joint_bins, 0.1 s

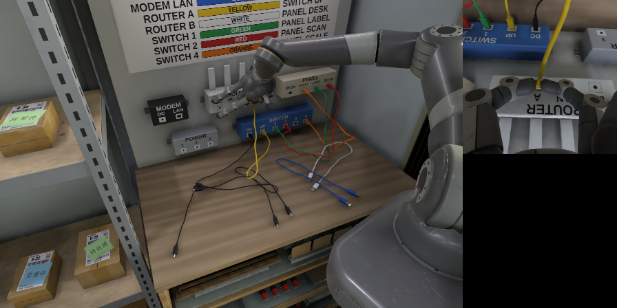R joints 60 77 84 97 -128 72 -50, 778 -149 232, 57 -14 -81, 24 97 0, 6, tips 0 -18 157, 30 126 156, 0 11 161, -30 126 155. Torso joints 881. Base. Camera 3 438 711, 68 -44 -59, -56 -82 -4

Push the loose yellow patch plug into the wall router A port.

128 128 128 128 128 128 128 0 128 128 128 128 128 128 128 128 128 128 128 128 128 128 128 128
